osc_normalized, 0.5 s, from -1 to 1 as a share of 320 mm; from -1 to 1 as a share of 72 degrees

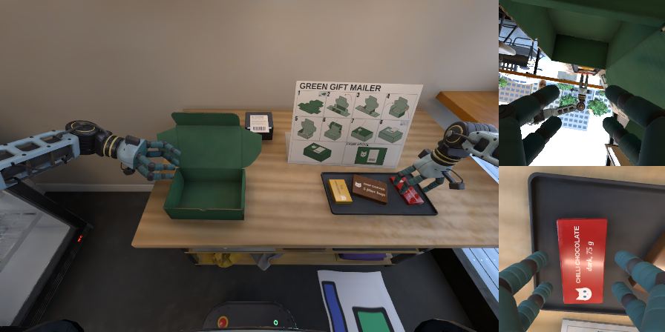R 494 -550 841, 0 0 -100, -9 100 0, 65, tips 19 -40 131, 19 40 131, -19 40 131, -19 -40 132. L 485 219 964, -6 -91 -40, 99 0 -16, 44, tips 19 30 131, 19 -30 131, -19 -30 131, -19 30 131. Base. Head 0 50. Camera 131 -1 1380, 64 0 -77, 0 -100 0

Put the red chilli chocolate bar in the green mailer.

[0.000, 0.002, -0.047, 0.000, 0.000, 0.000, -0.17, 0.000, 0.000, 0.000, 0.000, 0.000, 0.000, 0.000, 0.000, 0.000, 0.000, 0.000, 0.000, 0.000, 0.000, 0.000, 0.000, 0.000, 0.000, 0.21, 0.000, 0.000, 0.000, 0.000, 0.000, 0.000, 0.000, 0.000, 0.000, 0.000, 0.000, 0.000, 0.000, 0.000, 0.000, 0.000, 0.000]
